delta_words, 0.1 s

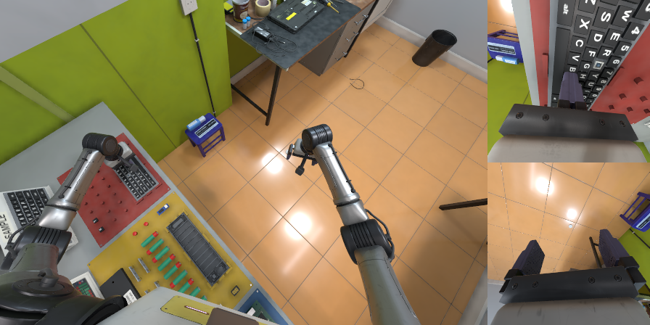R 239 714 300, 0 100 0, -97 0 26, 94. L -488 745 289, 0 100 0, -72 0 -69, 0. Camera 773, 0 93 36, 100 0 0

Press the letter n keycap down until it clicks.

R right 0 L down 6 tipaway 0
